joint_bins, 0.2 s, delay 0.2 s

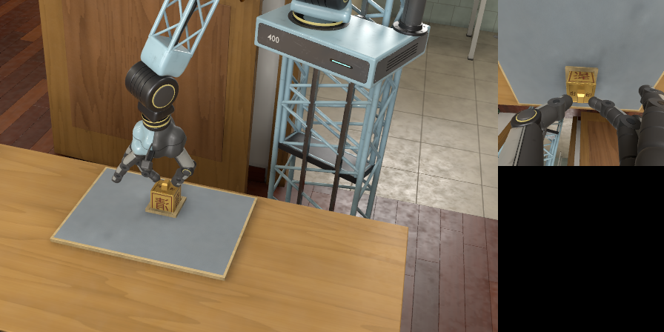R joints -13 47 -18 112 12 37 54, 594 -36 96, -24 -10 -97, 41 -91 -1, 28, tips 0 -27 175, 30 107 170, 0 24 177, -30 106 171. Torso joints 612. Camera 1535 868 1005, -68 -48 -55, -62 78 7

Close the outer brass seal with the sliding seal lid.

138 112 136 145 135 105 116 60 128 128 128 128 129 126 128 128 128 128 129 126 128
